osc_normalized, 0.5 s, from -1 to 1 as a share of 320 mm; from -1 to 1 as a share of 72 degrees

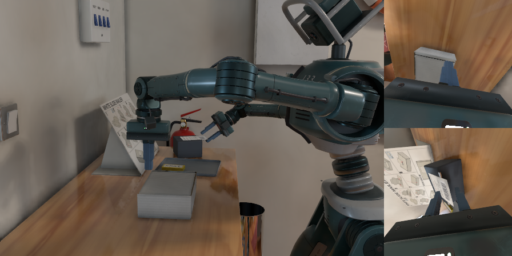R 405 -636 81, 78 30 -55, -53 -15 -83, 34. L 551 127 163, 1 0 -100, 100 -3 1, 0. Base. Camera 387 1220 480, 4 -98 -19, -100 -5 1

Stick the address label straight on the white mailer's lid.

[0.006, 0.003, 0.031, 0.000, 0.000, 0.000, 1.00, 0.000, 0.000, 0.000, 0.000, 0.000, 0.000, 0.99, 0.000, 0.000, 0.000]
